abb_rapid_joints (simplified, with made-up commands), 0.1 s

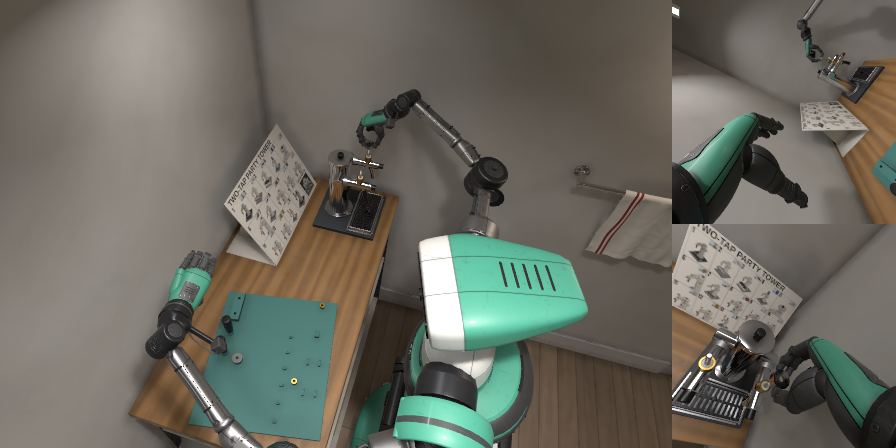R joints 73 98 -51 70 100 -71 -20, 408 -684 1086, 1 0 -100, 99 -13 1, 23, tips 15 27 124, 24 65 125, 6 64 125, -10 43 56, -22 42 51. L joints 89 30 -57 66 122 -60 -76, 642 29 1161, 42 -50 -76, 14 86 -49, 96, tips 15 12 123, 21 -106 124, 4 -106 125, -13 -107 122, -28 -104 102. Torso joints 249. Base. Camera 169 502 2084, 18 -62 -76, -95 -30 2
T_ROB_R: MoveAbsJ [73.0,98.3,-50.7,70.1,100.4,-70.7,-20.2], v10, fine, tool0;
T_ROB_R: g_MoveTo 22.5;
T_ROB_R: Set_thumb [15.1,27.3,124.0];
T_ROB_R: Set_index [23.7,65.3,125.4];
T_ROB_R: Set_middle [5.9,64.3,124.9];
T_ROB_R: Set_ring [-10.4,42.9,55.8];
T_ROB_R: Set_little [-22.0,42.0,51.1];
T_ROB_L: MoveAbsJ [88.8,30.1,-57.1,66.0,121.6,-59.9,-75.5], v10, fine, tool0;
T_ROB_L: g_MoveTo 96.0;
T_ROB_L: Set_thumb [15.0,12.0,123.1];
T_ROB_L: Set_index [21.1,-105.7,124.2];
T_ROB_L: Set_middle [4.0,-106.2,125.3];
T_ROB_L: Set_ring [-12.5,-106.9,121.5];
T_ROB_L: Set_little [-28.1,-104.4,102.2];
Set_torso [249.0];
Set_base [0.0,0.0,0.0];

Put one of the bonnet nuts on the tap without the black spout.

T_ROB_R: MoveAbsJ [72.8,98.6,-51.3,70.4,100.9,-70.0,-20.3], v30, fine, tool0;
T_ROB_R: g_MoveTo 7.9;
T_ROB_R: Set_thumb [17.1,47.0,118.0];
T_ROB_R: Set_index [22.3,54.8,122.4];
T_ROB_R: Set_middle [5.4,55.8,121.1];
T_ROB_R: Set_ring [-10.6,43.2,55.6];
T_ROB_R: Set_little [-21.4,41.1,50.8];
Set_base [0.0,-0.1,0.0];
